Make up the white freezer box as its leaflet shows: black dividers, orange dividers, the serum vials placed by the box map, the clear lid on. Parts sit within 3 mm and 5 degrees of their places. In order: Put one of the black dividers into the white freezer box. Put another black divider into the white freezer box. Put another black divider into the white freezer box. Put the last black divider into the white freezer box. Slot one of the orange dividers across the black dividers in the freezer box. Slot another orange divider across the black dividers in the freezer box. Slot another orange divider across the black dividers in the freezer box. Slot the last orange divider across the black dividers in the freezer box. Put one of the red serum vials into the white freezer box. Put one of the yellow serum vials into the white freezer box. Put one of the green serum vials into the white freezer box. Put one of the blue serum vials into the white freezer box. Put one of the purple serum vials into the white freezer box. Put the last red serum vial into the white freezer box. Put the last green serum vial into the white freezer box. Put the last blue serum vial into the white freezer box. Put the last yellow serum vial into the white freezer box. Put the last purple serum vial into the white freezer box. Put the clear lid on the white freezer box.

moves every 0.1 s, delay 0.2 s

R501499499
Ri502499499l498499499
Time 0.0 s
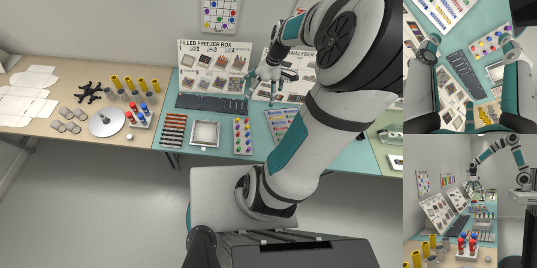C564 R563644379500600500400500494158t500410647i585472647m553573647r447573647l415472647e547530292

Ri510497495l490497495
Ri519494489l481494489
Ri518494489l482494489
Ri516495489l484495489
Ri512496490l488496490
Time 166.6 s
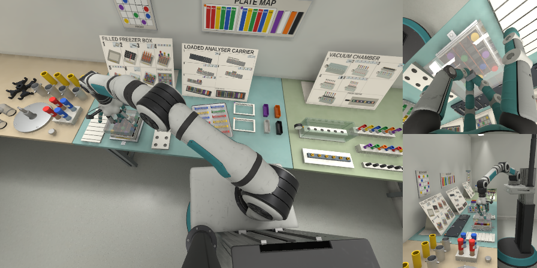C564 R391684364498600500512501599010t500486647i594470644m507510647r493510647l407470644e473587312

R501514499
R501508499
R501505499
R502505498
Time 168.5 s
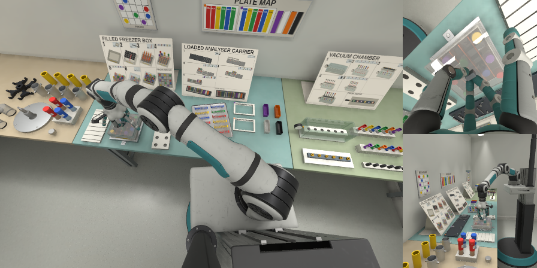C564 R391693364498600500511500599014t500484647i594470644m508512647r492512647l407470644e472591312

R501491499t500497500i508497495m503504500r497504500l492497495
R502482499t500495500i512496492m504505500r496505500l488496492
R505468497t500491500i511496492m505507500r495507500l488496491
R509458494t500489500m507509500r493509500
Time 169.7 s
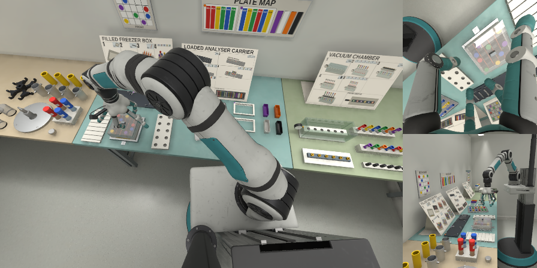C564 R411666352497600500511500599069t500457647i608465633m525534646r475534646l387463629e488555302

R507499496
R503499498
Ri502499498
hold
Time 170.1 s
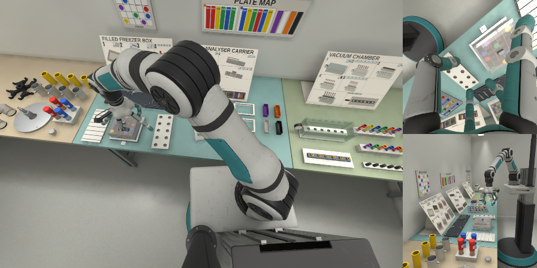C564 R414666349498600500511500599070t500457647i608465633m525535646r475534646l387463629e491553300

hold
hold
hold
hold
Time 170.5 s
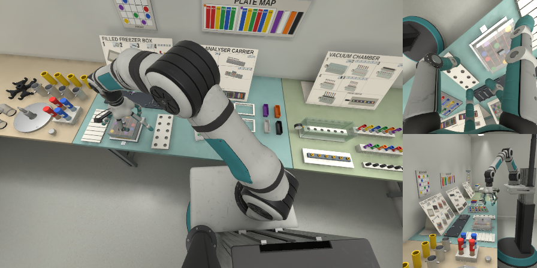C564 R414666349498600500511500599070t500457647i608465634m525535646r475534646l387463629e490553300

hold
hold
hold
hold
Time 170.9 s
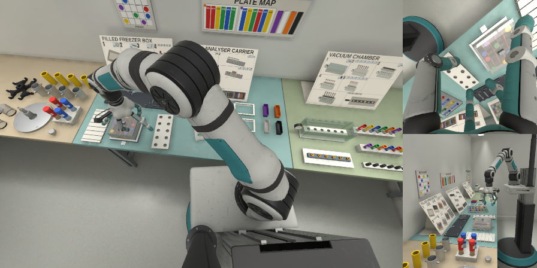C564 R414666349498600500511500599070t500457647i608465634m525535646r475534646l387463629e490553300

done
